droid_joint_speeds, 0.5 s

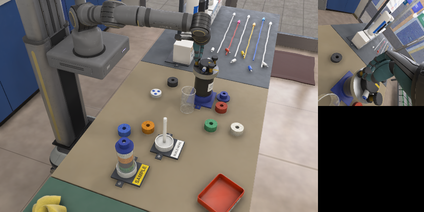R joints 36 66 66 50 -20 87 -88, 567 1 203, 1 0 -100, -8 100 0, 17, tips 15 24 105, 18 54 106, 4 53 104. Torso joints 522. Base. Camera 778 -1002 830, -26 70 -66, 93 36 1

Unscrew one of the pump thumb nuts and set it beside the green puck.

[-0.12, 0.06, -0.02, -0.21, -0.03, 0.16, -0.14, 0.98, 0.000, 0.000, 0.000, 0.000, 0.000, 0.000, 0.000, 0.000, 0.000, 0.000, 0.000, 0.000, 0.000]
